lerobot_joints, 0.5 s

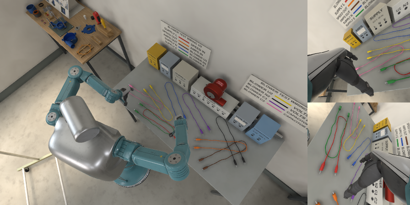R joints 8 120 -29 125 92 -28 -16, 362 -446 161, 0 -37 -93, 75 62 -25, 72, tips 15 -12 123, 16 105 124, 6 43 74. L joints 101 12 -95 118 -123 95 -74, 410 -14 196, 0 0 -100, -100 0 0, 72, tips 15 12 123, 16 -105 124, 6 -44 74. Torso joints 351. Base. Camera -1 -527 1358, 34 25 -91, 40 -91 -11
{"right_j1.pos": 8.5, "right_j2.pos": 120.2, "right_j3.pos": -28.8, "right_j4.pos": 125.3, "right_j5.pos": 91.8, "right_j6.pos": -27.6, "right_j7.pos": -15.6, "right_grip.pos": 75, "right_thumb_x.pos": 15.2, "right_thumb_y.pos": -12.3, "right_thumb_z.pos": 123.0, "right_index_x.pos": 15.8, "right_index_y.pos": 105.4, "right_index_z.pos": 123.8, "right_middle_x.pos": 6.1, "right_middle_y.pos": 43.5, "right_middle_z.pos": 74.2, "left_j1.pos": 100.7, "left_j2.pos": 12.1, "left_j3.pos": -94.6, "left_j4.pos": 118.3, "left_j5.pos": -122.6, "left_j6.pos": 95.0, "left_j7.pos": -73.9, "left_grip.pos": 75, "left_thumb_x.pos": 15.2, "left_thumb_y.pos": 12.3, "left_thumb_z.pos": 123.0, "left_index_x.pos": 15.5, "left_index_y.pos": -105.4, "left_index_z.pos": 123.8, "left_middle_x.pos": 6.1, "left_middle_y.pos": -44.0, "left_middle_z.pos": 74.1, "t1.pos": 350.9, "forward.pos": 0.0, "left.pos": 0.0, "turn_left.pos": 0.0}

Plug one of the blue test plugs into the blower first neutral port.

{"right_j1.pos": -3.1, "right_j2.pos": 102.4, "right_j3.pos": -7.9, "right_j4.pos": 114.1, "right_j5.pos": 104.7, "right_j6.pos": -47.0, "right_j7.pos": -60.4, "right_grip.pos": 75, "right_thumb_x.pos": 15.0, "right_thumb_y.pos": -12.0, "right_thumb_z.pos": 123.1, "right_index_x.pos": 15.9, "right_index_y.pos": 105.6, "right_index_z.pos": 124.2, "right_middle_x.pos": 6.1, "right_middle_y.pos": 43.4, "right_middle_z.pos": 74.0, "left_j1.pos": 100.6, "left_j2.pos": 12.1, "left_j3.pos": -94.7, "left_j4.pos": 118.3, "left_j5.pos": -122.7, "left_j6.pos": 94.9, "left_j7.pos": -73.9, "left_grip.pos": 75, "left_thumb_x.pos": 15.2, "left_thumb_y.pos": 12.0, "left_thumb_z.pos": 123.1, "left_index_x.pos": 15.9, "left_index_y.pos": -105.7, "left_index_z.pos": 124.2, "left_middle_x.pos": 6.1, "left_middle_y.pos": -43.9, "left_middle_z.pos": 74.0, "t1.pos": 351.7, "forward.pos": 0.0, "left.pos": 0.0, "turn_left.pos": 0.0}
